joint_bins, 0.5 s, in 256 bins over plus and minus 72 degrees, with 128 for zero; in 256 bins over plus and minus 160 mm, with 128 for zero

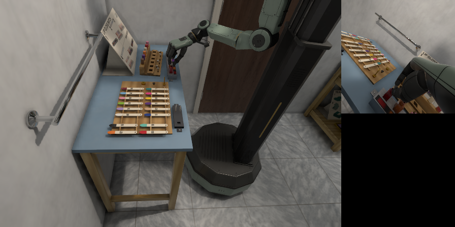R joints 38 -11 97 56 -70 -82, 471 -65 860, 29 17 -94, 80 50 34, 1, tips 20 42 149, 21 71 150, 8 52 88, -14 48 79. Torso joints 785. Base. Camera 328 937 1415, 9 -71 -69, -98 -18 6

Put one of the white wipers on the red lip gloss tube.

129 129 127 129 126 126 0 128 128 128 128 128 128 128 128 128 128 128 128 128 128 128 128
